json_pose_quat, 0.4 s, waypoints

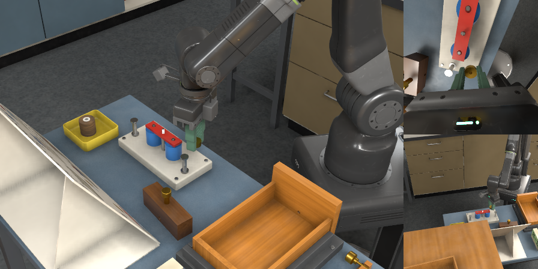R 430 -47 924, 0 0 -100, -61 -80 0, 25. Camera 586 826 1641, -15 -77 -62, -98 18 1
{"arm": {"position": [0.430, -0.047, 0.924], "rotation": [0.002, -0.948, 0.320, -0.002], "gripper": 0.025}}

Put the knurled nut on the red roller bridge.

{"arm": {"position": [0.479, -0.079, 0.961], "rotation": [0.001, -0.948, 0.320, -0.001], "gripper": 0.015}}
